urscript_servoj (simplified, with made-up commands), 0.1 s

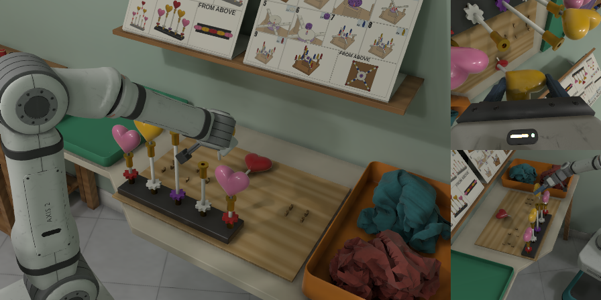R joints 5 -2 126 72 47 -60, 521 114 1060, 50 65 -57, -30 75 59, 82. Torso joints 391. Base. Camera -91 -639 1685, 54 62 -57, 77 -64 2
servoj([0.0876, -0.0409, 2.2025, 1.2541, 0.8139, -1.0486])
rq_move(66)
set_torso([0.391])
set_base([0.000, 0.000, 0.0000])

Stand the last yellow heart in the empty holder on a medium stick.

servoj([0.0838, -0.1209, 2.3171, 1.4639, 0.7878, -1.1272])
rq_move(89)
